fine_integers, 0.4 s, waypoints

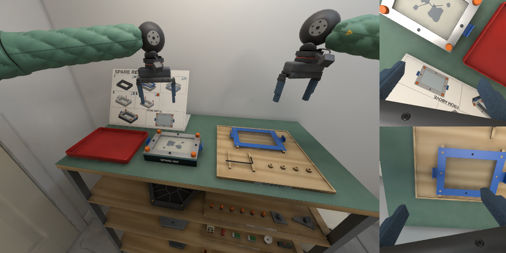R 589 -452 207, 0 0 -100, 0 100 0, 110. L 689 41 186, 0 1 -100, 0 100 1, 110. Base. Camera 150 -17 379, 85 -11 -51, -13 -99 0
58940,-45173,20678,-18,-31391,-78,11000,68944,4137,18605,-15,-31395,-91,11000,0,0,0

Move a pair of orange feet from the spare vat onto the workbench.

58628,-43297,20414,-134,-31388,-20,7000,68471,4636,18277,-134,-31389,-44,7000,-7,63,21
